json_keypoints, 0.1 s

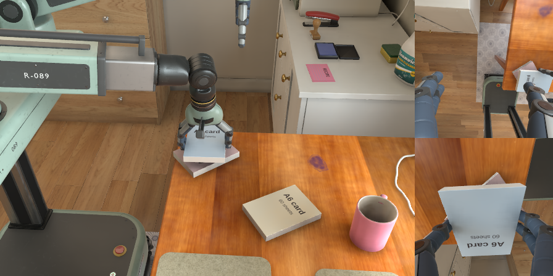R 529 3 812, 0 21 -98, -100 -1 0, 99, tips 0 -58 146, 12 58 147, -12 58 147. L 614 255 1015, 0 0 -100, 0 -100 0, 126, tips 0 75 145, 12 -74 147, -12 -74 147. Camera 609 -828 1479, -7 79 -62, 100 8 -2
{"right": {"points": [529.1, -22.8, 929.5, 588.5, 3.0, 812.3, 469.8, 2.3, 812.2], "thumb": [0.0, -57.7, 146.2], "index": [11.5, 58.2, 147.2], "middle": [-11.5, 58.2, 147.3]}, "left": {"points": [614.3, 255.4, 1135.2, 614.3, 182.4, 1015.2, 614.4, 328.5, 1015.2], "thumb": [0.0, 75.2, 145.4], "index": [11.5, -74.1, 146.5], "middle": [-11.5, -74.1, 146.5]}}

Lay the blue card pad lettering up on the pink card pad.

{"right": {"points": [528.1, -23.9, 923.0, 580.3, 1.8, 805.8, 476.0, 1.3, 805.6], "thumb": [0.0, -29.6, 145.2], "index": [11.5, 35.3, 147.7], "middle": [-11.5, 35.2, 147.8]}, "left": {"points": [614.4, 255.4, 1135.1, 614.4, 182.4, 1015.1, 614.5, 328.5, 1015.1]}}
